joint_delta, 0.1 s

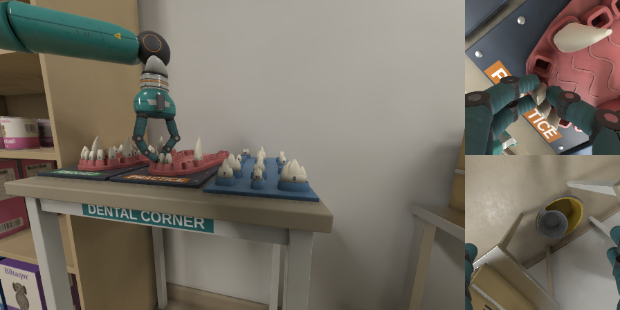R joints 142 58 -79 102 121 -98 -13, 433 -72 196, 0 0 -100, 0 100 0, 126, tips 0 -75 146, 12 74 147, -12 74 147. L joints 129 135 -99 130 -78 91 17, 290 462 35, -2 -1 -100, 100 -6 -2, 7, tips 0 11 145, 12 -11 147, -12 -13 146. Torso joints 377. Base. Head 46 8. Camera 159 66 87, 69 71 -14, 72 -70 0

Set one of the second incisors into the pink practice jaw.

L499501499501499498500496t500499500i500502499m500501500 B500500500
